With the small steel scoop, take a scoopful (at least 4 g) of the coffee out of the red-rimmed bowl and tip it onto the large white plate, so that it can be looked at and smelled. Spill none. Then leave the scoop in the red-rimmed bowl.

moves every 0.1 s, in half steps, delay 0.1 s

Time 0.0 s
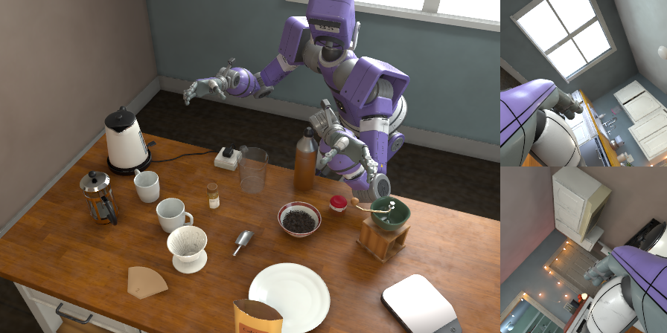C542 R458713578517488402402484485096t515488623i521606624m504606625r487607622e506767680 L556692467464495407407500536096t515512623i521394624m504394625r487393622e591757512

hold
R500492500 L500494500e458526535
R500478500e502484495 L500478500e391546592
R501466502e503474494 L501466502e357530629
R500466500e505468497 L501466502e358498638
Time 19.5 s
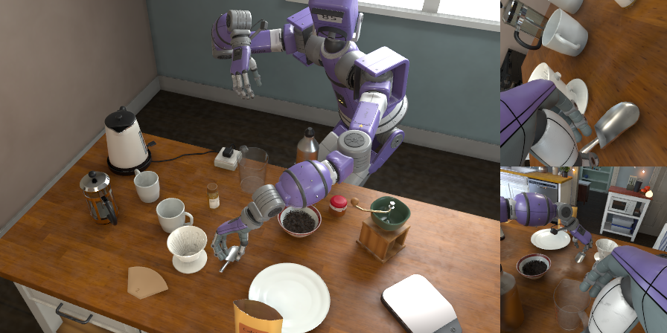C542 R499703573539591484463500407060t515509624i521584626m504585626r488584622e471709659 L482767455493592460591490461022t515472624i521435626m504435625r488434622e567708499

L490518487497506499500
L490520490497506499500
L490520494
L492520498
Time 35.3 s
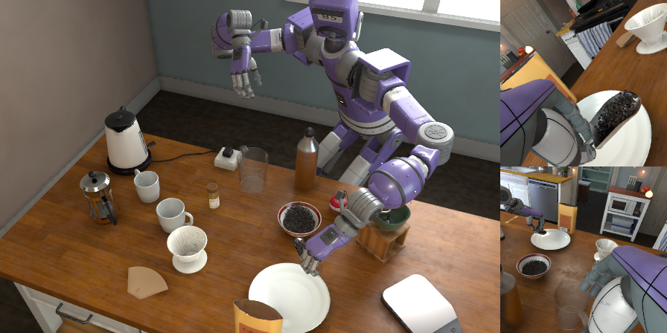C542 R499703573539591484462500407060t515509624i521584626m504585626r488584622e471709659 L536755436486599495583514553005t515463624i522444625m504442625r488448621e621700497

L501528442492478498500
L499522450490484494500
L498512460488492486500
L497506470486500480500
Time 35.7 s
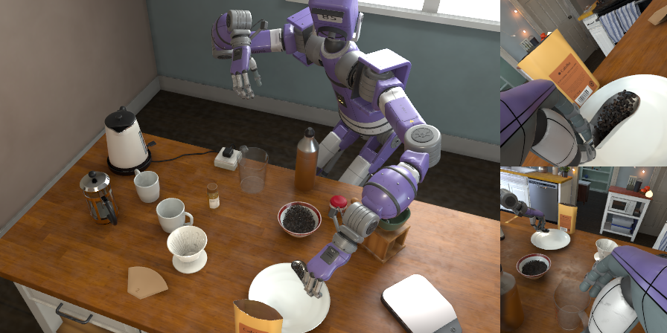C542 R499703573539591484462500407060t515509624i521584626m504585626r488584622e471709659 L537761423490599487575516564004t515462624i521444625m504442626r488448621e613700495

L495498480486506476500t502488496i499509497
L495494487485512469500t502490497i499507497m500503499
L492492491484514468500
L489492493484514468500
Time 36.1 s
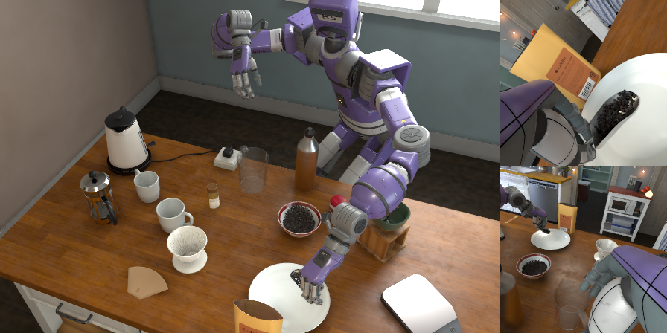C542 R499703573539591484462500407060t515509624i521584626m504585626r488584622e471709659 L537760419509597477581506558005t515463624i521444625m504442626r488448621e605699494

L488492495484514468500m500502499
L488492495485516469500
L486494496484516468500
L485496497484514468500
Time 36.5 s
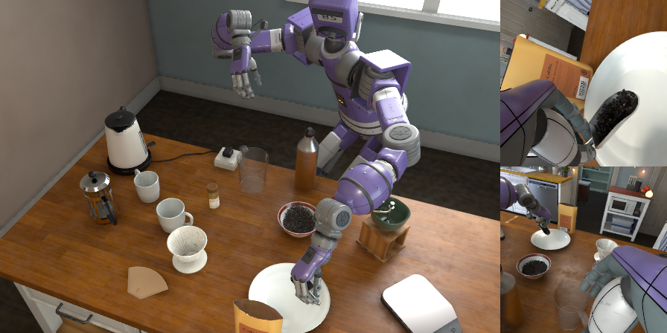C542 R499703573539591484462500407060t515509624i521584626m504585626r488584622e471709659 L535758417528589464587492548005t515463624i521444625m504442626r488448621e598698493

L483498498485514469500
L484500500485514469500e460492502
L484500500484514468500e459490505
L482500501484516468500
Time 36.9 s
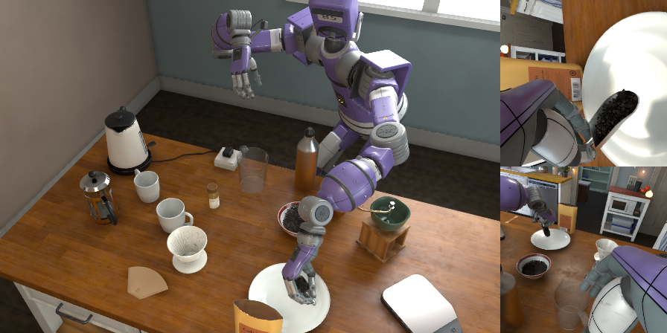C542 R499703573539591484462500407060t515509624i521584626m504585626r488584622e471709659 L532758416543575450588476541005t515463624i521444625m504442626r488448621e589696494

L480504502485516469500
L481504504485514469500
L481504506484514468500
L479502507482514469500
